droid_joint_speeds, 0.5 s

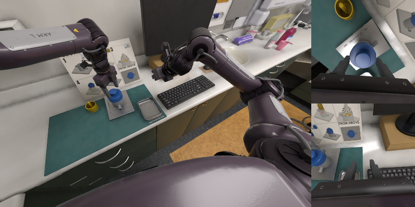R joints 67 50 -47 119 -84 -33 -52, 561 -160 203, 68 18 -71, 25 -97 0, 36. L joints 116 11 -121 69 -75 32 -157, 585 91 141, 0 0 -100, 84 -54 0, 72. Torso joints 709. Base. Camera 129 -23 548, 59 -17 -79, -28 -96 0

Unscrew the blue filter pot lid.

[0.00, 0.00, 0.00, 0.00, 0.00, 0.00, 0.00, 0.67, -0.01, -0.01, -0.05, 0.02, 0.07, 0.01, 0.04, 0.47, 0.000, 0.000, 0.000, 0.000]
